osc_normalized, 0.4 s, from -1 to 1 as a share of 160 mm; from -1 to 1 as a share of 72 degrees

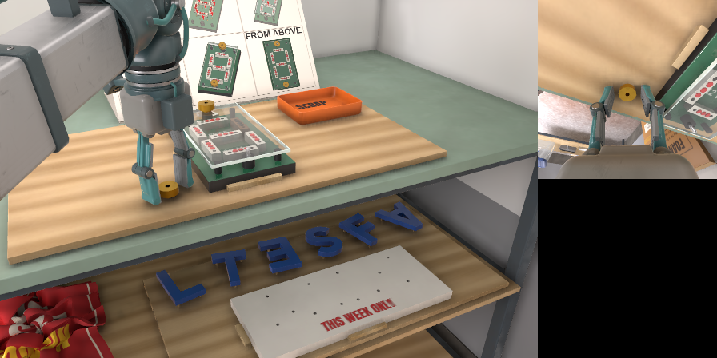R 470 495 30, 0 0 -100, 89 45 0, 44. Base. Camera 359 -74 347, 36 80 -48, 91 -42 -1

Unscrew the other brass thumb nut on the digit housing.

[0.001, 0.002, 0.117, -0.001, 0.000, -0.008, 0.09, 0.000, 0.000, 0.000]
